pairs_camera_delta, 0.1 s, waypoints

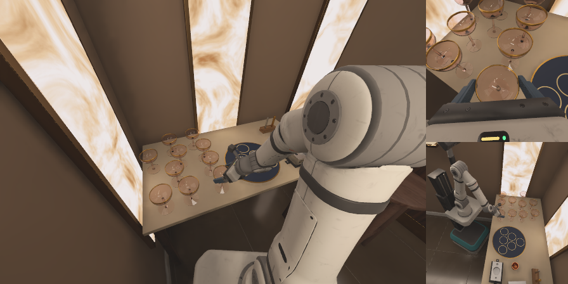R 43 145 684, -55 35 76, 56 -52 64, 93. Base. Head 3 40. Camera 662, 0 -77 -64

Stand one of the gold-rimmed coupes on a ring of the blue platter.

rotation rx=+0.4 ry=+0.7 rz=+0.4 grip=-9 | base forward=+0 left=+0 turn_left=+0.0 | head pan=-0.1 tilt=-0.2
